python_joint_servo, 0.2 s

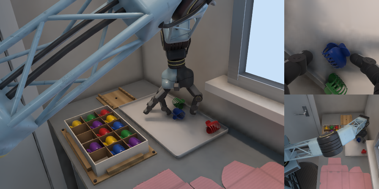R joints 39 61 53 87 -57 61 -76, 811 -108 38, 1 -6 -100, -27 96 -6, 69, tips 0 -47 176, 30 124 157, 0 45 178, -30 123 159. Torso joints 459. Base. Camera 47 -392 527, 77 45 -46, 47 -88 -8
arm.servo_j([0.684, 1.056, 0.930, 1.526, -1.001, 1.071, -1.322])
arm.gripper.move(0.069)
arm.move_thumb(0.000, -0.047, 0.176)
arm.move_index(0.030, 0.124, 0.157)
arm.move_middle(0.000, 0.045, 0.178)
arm.move_ring(-0.030, 0.123, 0.159)
torso.move(0.459)
base.move(0.000, 0.000, 0.000)

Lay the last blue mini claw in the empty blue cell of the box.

arm.servo_j([0.686, 1.033, 0.939, 1.523, -0.977, 1.090, -1.317])
arm.move_thumb(0.000, -0.048, 0.176)
arm.move_index(0.030, 0.125, 0.157)
arm.move_ring(-0.030, 0.125, 0.157)
